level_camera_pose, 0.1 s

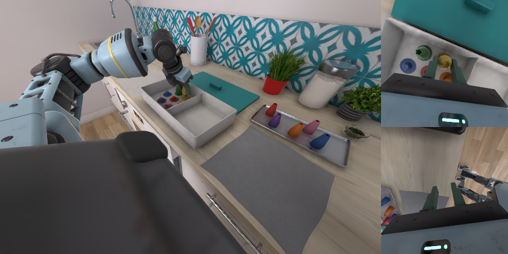R 317 187 -88, 0 100 -1, -46 0 -89, 32. L -23 294 519, 29 90 33, 76 0 -66, 31. Base. Head 49 46. Camera 1245, 0 72 70, 100 0 0
R579547228500600499454500411032 L494574380529590533576500434031 B500500500 E500500

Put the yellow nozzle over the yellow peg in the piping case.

L495575380529590533576500434027
